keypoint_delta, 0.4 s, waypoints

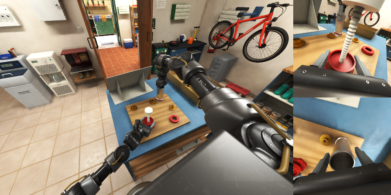R 122 552 679, 0 100 0, 59 0 81, 78. L 18 618 414, 48 25 84, 87 0 -50, 73. Base. Camera 1506, 0 69 73, 100 0 0

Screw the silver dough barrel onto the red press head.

R500513500500501501500500501 L500499500492500504509500495 B500500500
